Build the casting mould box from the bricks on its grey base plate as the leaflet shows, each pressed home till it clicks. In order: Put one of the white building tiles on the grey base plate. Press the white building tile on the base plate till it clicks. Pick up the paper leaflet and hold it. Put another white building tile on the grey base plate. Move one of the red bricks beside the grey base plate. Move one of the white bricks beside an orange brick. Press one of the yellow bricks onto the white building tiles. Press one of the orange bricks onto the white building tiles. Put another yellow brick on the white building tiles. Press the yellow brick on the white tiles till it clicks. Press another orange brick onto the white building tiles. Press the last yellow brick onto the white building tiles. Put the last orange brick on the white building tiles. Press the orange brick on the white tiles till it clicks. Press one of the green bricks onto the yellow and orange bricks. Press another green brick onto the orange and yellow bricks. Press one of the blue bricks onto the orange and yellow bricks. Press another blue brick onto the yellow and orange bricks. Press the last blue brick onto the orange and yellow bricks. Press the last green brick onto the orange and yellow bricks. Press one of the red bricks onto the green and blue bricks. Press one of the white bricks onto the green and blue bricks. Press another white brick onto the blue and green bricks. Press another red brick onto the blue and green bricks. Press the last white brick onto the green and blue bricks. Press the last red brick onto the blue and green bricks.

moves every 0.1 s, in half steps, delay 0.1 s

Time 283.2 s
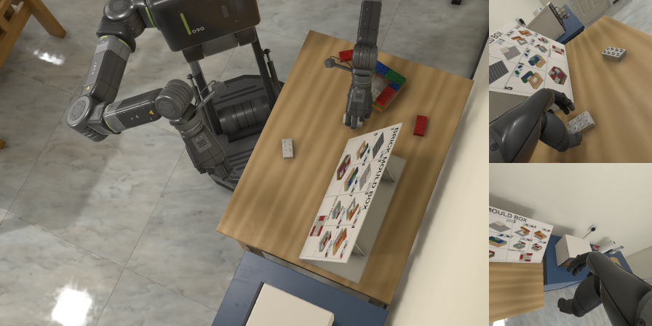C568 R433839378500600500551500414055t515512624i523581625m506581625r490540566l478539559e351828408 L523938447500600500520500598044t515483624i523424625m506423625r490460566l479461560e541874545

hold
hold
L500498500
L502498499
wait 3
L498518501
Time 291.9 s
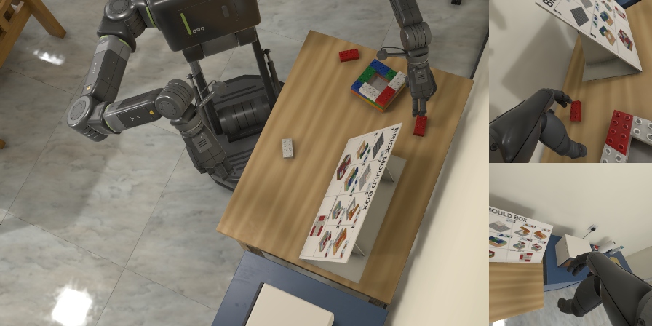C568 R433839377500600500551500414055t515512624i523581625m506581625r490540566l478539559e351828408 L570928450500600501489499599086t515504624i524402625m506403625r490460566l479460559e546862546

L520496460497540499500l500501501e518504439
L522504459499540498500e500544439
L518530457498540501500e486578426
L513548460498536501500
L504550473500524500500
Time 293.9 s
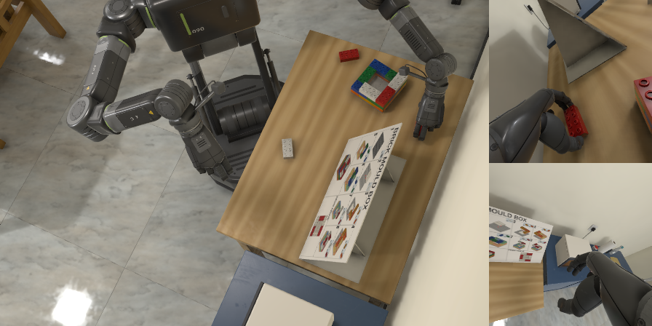C568 R433839378500600500551500414055t515512624i523581625m506581625r490540566l478539559e351828408 L575946438500600499527500596058t515489624i524416625m506416625r490460564l479461557e543880523

Lt503462490i498520497m500520495r500500497
L498494501r500500497l501499498
L498476501r500500497l500500498
L498452501
L498422501r500499497l500500498
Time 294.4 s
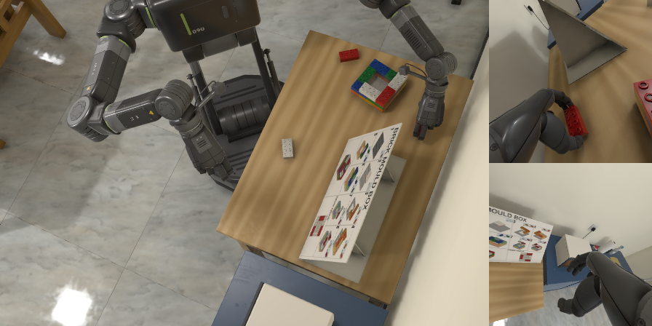C568 R433839378500600500551500414055t515512624i523581625m506581625r490540566l478539559e351828408 L575942438500600499527500596057t515488624i524416625m507416625r490460559l479460554e544878524

L494406505500502500500
L472418528500508500500
L444446552500516500500r500499498l500499499e520426569
L425472564501520502500e509436574
L422486563501522502500e489482566
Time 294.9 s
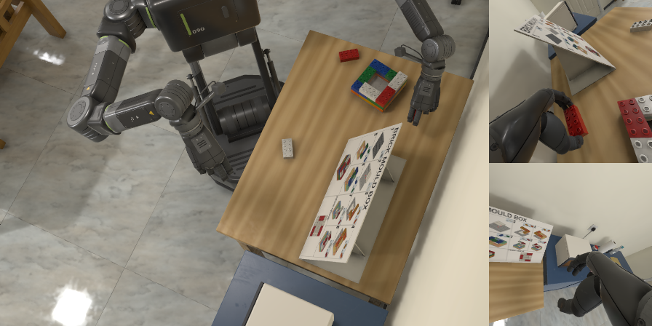C568 R433839378500600500551500414055t515512624i523581625m506581625r490540566l478539559e351828408 L566926446501600499536500593057t515488624i524416625m507416625r490458556l478459551e548863538

L423496565501522502500e467534567
L420498575501524502500m499520496r499499500l500499499e455548573
L409498585500526500500
L401500592500528500500
L400502590501528502500
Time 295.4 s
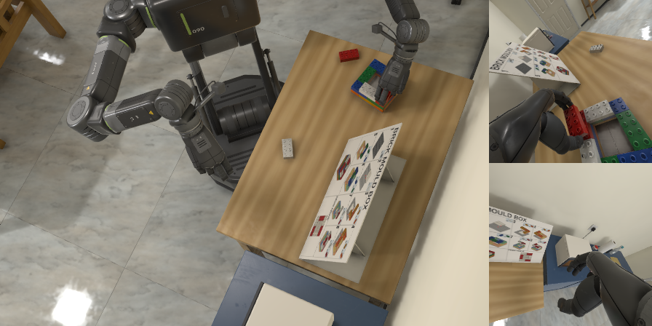C568 R433839378500600500551500414055t515512624i523581625m506581625r490540566l478539559e351828408 L544925465501600499555500583057t515488624i523416625m506416625r489457556l478458551e537871557

L415508576503524501500
L442514553503516501500
L467514528501510502500t503463491i499519498
hold
hold
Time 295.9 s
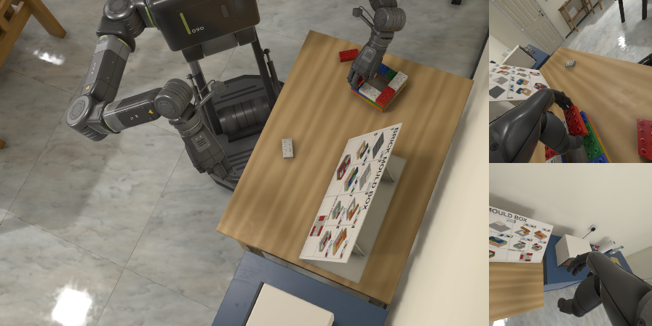C568 R433839378500600500551500414055t515512624i523581625m506581625r490540566l478539559e351828408 L531928477500600499566500575057t515488624i524416625m506416625r489457556l478458550e528873566

hold
L498498501
L498502501
L498512501
L499520498
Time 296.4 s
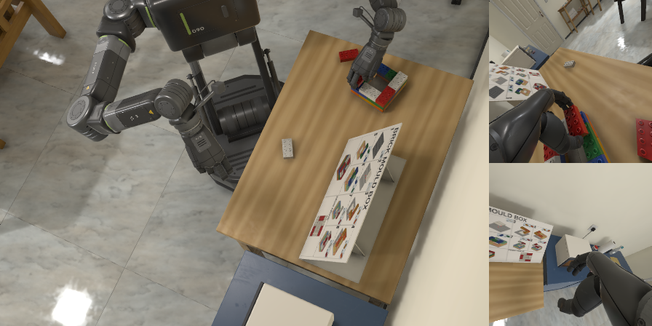C568 R433839378500600500551500414055t515512624i523581625m506581625r490540566l478539559e351828408 L531929477500600500566500576057t515488624i524416625m506416625r489457556l478458550e528874566

L501524497
L501520497499500498500
L499516498
L499510498
hold
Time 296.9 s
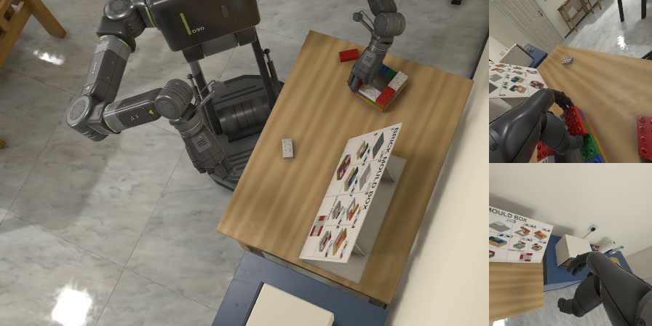C568 R433839378500600500551500414055t515512624i523581625m506581625r490540566l478539559e351828408 L531934476500600500566500575057t515489624i524416625m506416625r489457556l478458550e528875565

hold
hold
L500500500
L501498497
L501500497
L501502497e507494496
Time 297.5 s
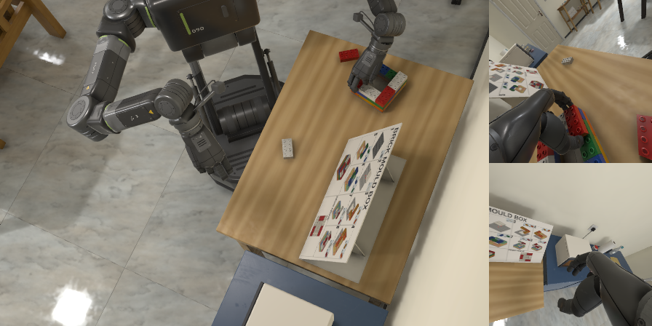C568 R433839378500600500551500414055t515512624i523581625m506581625r490540566l478539559e351828408 L531934476500600500566500575057t515489624i524416625m506416625r489457556l478458550e528875565

L500508500
L500516500
L500520500
L500526500
L500530500
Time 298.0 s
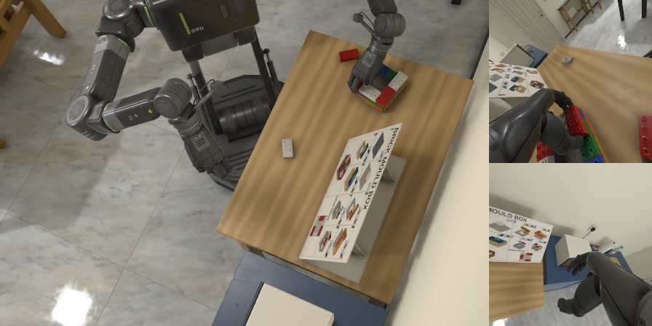C568 R432839378500600500551500414055t515512624i523581625m506581625r490540566l478539559e351828408 L531935476501600499566500575057t515489624i524417625m506417625r489457556l478458550e529875565

L500528500
L501528502
L501526502
L501514502t503460491
L502504504
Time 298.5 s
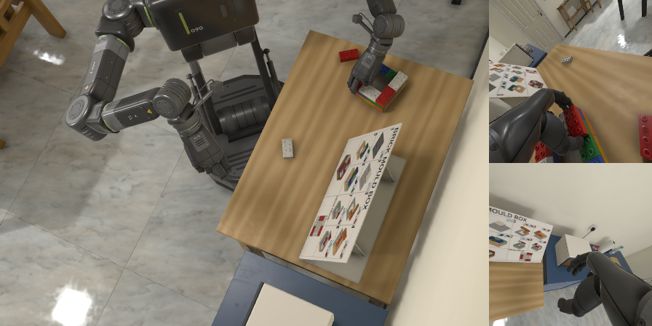C568 R432839378500600500551500414055t515512624i523581625m506581625r490540566l478539559e351828408 L531935476501600499566500575057t515490624i524418625m506418624r489457556l478458550e529875565

L501504502
hold
hold
hold
hold
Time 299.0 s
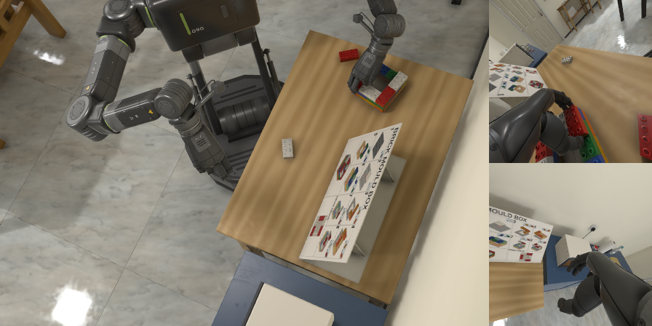C568 R433839378500600500551500414055t515512624i523581625m506581625r490540566l478539559e351828408 L531935476500600499566500575058t516490624i524417625m506417625r489457556l478458550e529875565

L500504500t501480497i499510499m500510498
L498502501t500499500i500500501m500501500
Lt500501500i500499500m500499500
L498500501t500501500i500499500m500499500
Lt500501500i500498500m500498500
Lt500502500i500498500m500498500
L497498499t500508500i500492500m500492501r500501502l500501503
L497494499m500491501r500502506
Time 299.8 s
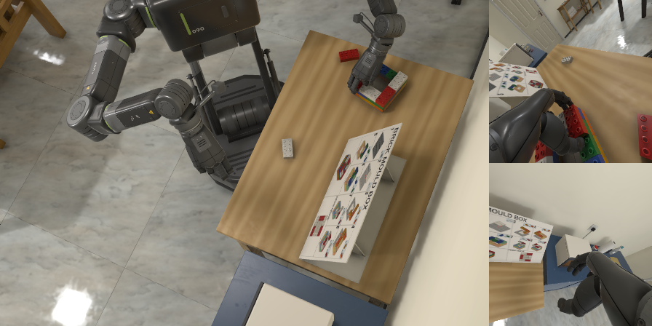C568 R433839378500600500551500414055t515512624i523581625m506581625r490540566l478539559e351828408 L531935476500600499566500576065t515493624i524413626m506413625r489457556l478458551e529875565

L497478499t500505500i500496500m500495500r500500505l501502506
L493460495502502499500t500501500m500500499r500500503l501501503
L463458472502512499500m500502500r500500502l501502503
L431466446500522500500m500501500r500500502l501501503
L411480429500530500500r500500502
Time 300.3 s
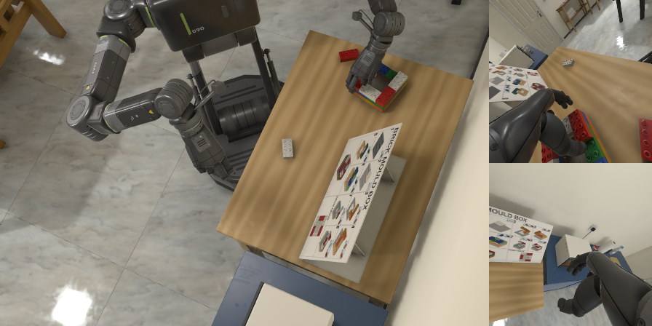C568 R433839378500600500551500414055t515512624i523581625m506581625r490540566l478539559e351828408 L527929473501600500569499572077t515499624i524407626m506408625r490459563l479461557e533872561

L407490425500532500500r500500502
L410498432500532500500l500500501
L419498439498528501500r500501501e508548410
L418498437499528503500e480586409
L408498431499530503500r500501501e465594394
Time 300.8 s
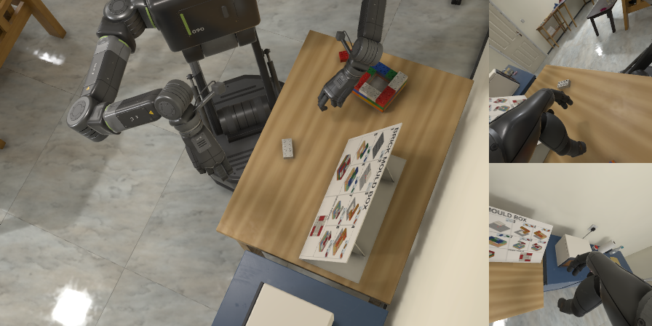C568 R433839378500600500551500414055t515512624i523581625m506581625r490540566l478539559e351828408 L505927455501600501586499551077t515499624i524407626m506408625r490459565l479461559e541879537

L404498424498534501500e462580380
L399496422498534501500e454570373
L399498422498534501500e447556372
L400500424500534500500e438542372
L410510432500530500500
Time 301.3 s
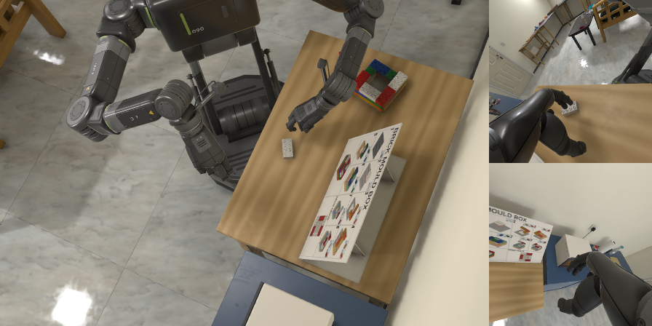C568 R433839378500600500551500414055t515512624i523581625m506581625r490540566l478539559e351828408 L481928435500600500597500524077t515499624i524407626m506408625r490460566l479461559e529896504

L431532450498524501500
L458550472498514501500
L483548489
L496536500
L501518502
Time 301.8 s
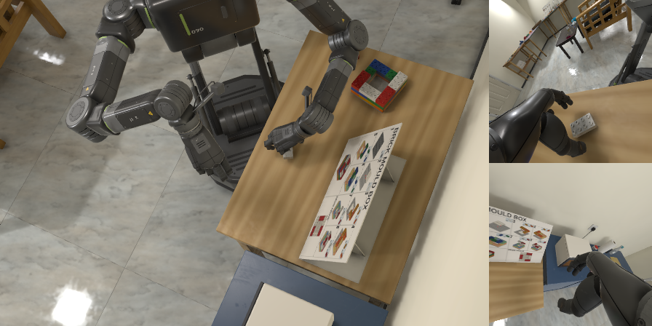C568 R433839377500600500551500414055t515512624i523581625m506581625r490540566l478539559e351828408 L469937425500600501600500509077t515499624i524407626m506408625r490460566l479461559e520900494

hold
L500498500
hold
Lt500497500m500502500
L499514503499504498500t500492500i500506499m500507500
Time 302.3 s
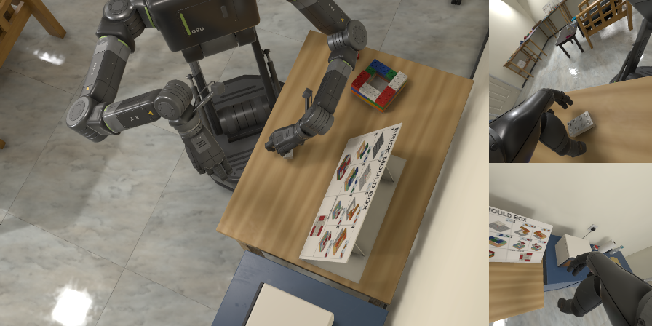C568 R433839377500600500551500414055t515512624i523581625m506581625r490540566l478539559e351828408 L469939425500600500600500509077t515499624i524407626m506408625r490460566l479461559e520900495

L497532504499510498500t500487500i500510499m500512500
L496538502t500487500i500511500m500512500
L498528501498504501500t500489500i500512500m500512500
L499516503t500490500i500513500m500512500
Lt499491500i500512500m500512500
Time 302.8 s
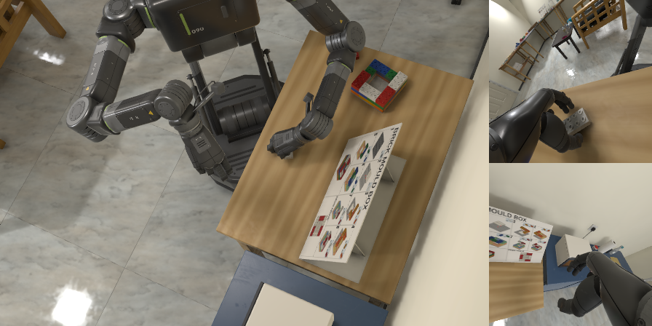C568 R433839377500600500551500414055t515512624i523581625m506581625r490540566l478539559e351828408 L469946425500600500600500504044t516483624i524423625m506425625r490460566l479461559e519901495

L500500500500500500500t499491500i500512500m500512500
L500498500t500491500i500510500m500505500
Lt500501500i500501500m500501500
L499496503t501489497i499504498m500506497r500500499
Lt502475491i498510496m499512494r500500497l501499498
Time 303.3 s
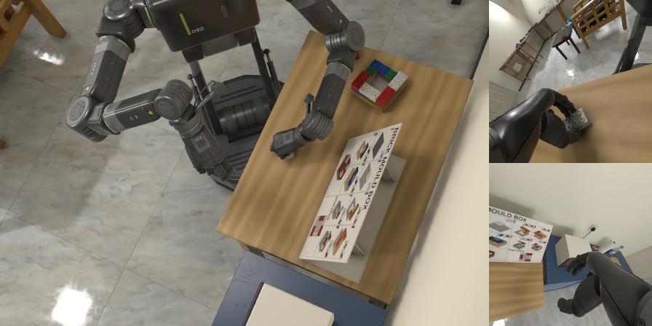C568 R433839378500600500551500414055t515512624i523581625m506581625r490540566l478539559e351828408 L469946425500600500600500504029t515478625i524434626m506434626r490460566l479461559e519901495

Lt504463485i497517494m499518492
Lt504465486r500500497l501499497
Lt503465486i498518494m500518492r500500497
Ll500500498
Lr500500497l500500498
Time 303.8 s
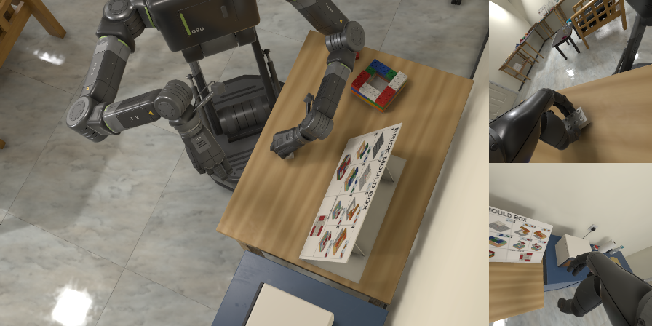C568 R433839378500600500551500414055t515512624i523581625m506581625r490540566l478539559e351828408 L469946425500600500600500504025t515475624i524434625m507434625r490460561l479460556e519901495

hold
Lr500499497l500499498
hold
Lt504465486r500499498l500499498
L504484507500494500500
L511470517500486500500
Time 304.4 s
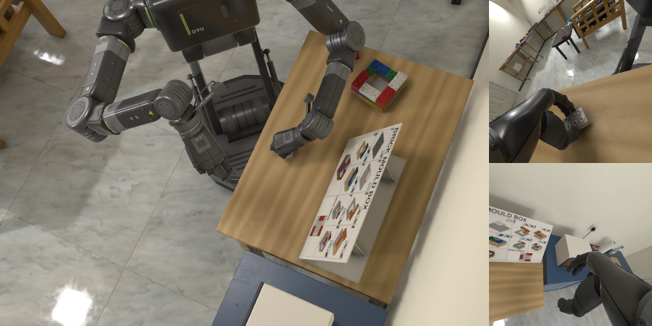C568 R433839377500600500551500414055t515512624i523581625m506581625r490540566l478539559e351828408 L469946425500600500600500505025t515475624i524434625m508434625r490459557l478459552e519901495

L535470545500462500500r500499499l500499499
L558486578500434500500
L571498598500418500500e549478673
L572502600500416500500e534464674
L561502583500428500500
